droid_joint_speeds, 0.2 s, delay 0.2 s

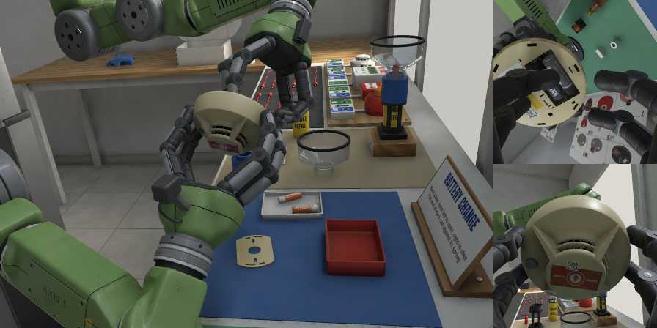R joints 13 18 10 51 -105 133 128, 538 -101 284, 4 81 58, 100 -5 0, 84, tips 20 -49 147, 18 51 146, -18 51 147, -18 -50 147. L joints -7 8 82 16 93 -125 -62, 554 -48 279, -8 -74 -67, 54 53 -65, 26, tips 18 22 131, 18 -20 131, -18 -51 147, -18 20 131. Torso joints 740. Base. Camera 747 -548 465, -36 83 -43, 93 36 -9

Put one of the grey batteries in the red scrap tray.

[0.00, -0.01, 0.05, -0.07, -0.03, 0.03, -0.05, 0.45, 0.000, 0.000, 0.000, 0.000, 0.000, 0.000, 0.000, 0.000, 0.000, 0.000, 0.000, 0.000, 0.01, -0.31, 0.00, 0.38, 0.02, 0.14, 0.70, 0.80, 0.000, -0.009, -0.001, 0.000, 0.000, 0.000, 0.000, 0.054, -0.047, 0.000, 0.000, 0.000, 0.006, 0.000, 0.000, 0.00]
